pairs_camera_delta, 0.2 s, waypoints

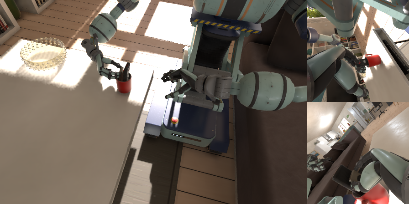R -167 -150 865, 94 32 9, -22 80 -56, 31, tips 15 23 124, 24 68 126, 6 69 125, -10 42 56. L 54 -60 722, -88 34 32, 10 81 -58, 76, tips 15 -1 124, 24 -92 125, 7 -92 125, -10 -40 66. Camera 761, 7 -57 -82

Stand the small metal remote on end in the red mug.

R: position x=+0 y=+1 z=+3 grip=-15 thumb thumb_x=+2 thumb_y=+21 thumb_z=-6 index index_x=-2 index_y=-11 index_z=-3 middle middle_x=+0 middle_y=-9 middle_z=-3 ring ring_x=+0 ring_y=+0 ring_z=+0 | L: position x=+0 y=+0 z=+0 grip=+1 thumb thumb_x=+0 thumb_y=+1 thumb_z=+0 index index_x=+0 index_y=+0 index_z=+0 middle middle_x=+0 middle_y=+0 middle_z=+0 ring ring_x=+0 ring_y=+0 ring_z=-1
